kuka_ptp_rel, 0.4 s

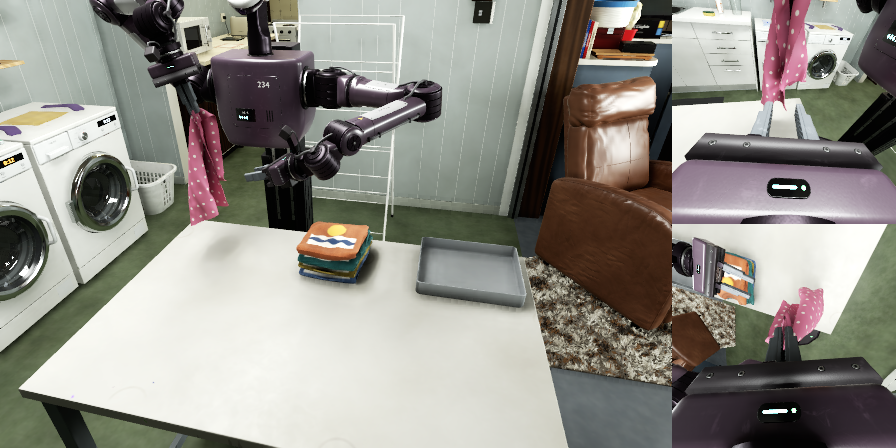R joints 155 30 -116 106 -63 60 -22, 400 -52 1221, -2 27 -96, 28 -92 -27, 3. L joints 94 70 -100 112 -31 57 57, 417 98 1065, -22 -92 -32, -97 24 0, 31. Torso joints 705. Base. Camera 1370 522 1513, -84 -19 -51, -21 98 -1

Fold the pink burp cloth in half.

R: PTP_REL {A1 0.50, A2 -0.66, A3 0.56, A4 0.13, A5 -0.42, A6 -0.40, A7 -8.86}
R: GRIP(3.8)
L: PTP_REL {A1 -2.02, A2 -0.37, A3 0.65, A4 -0.39, A5 2.98, A6 1.47, A7 0.73}
L: GRIP(34.5)
SET_torso({t1 -1.2})
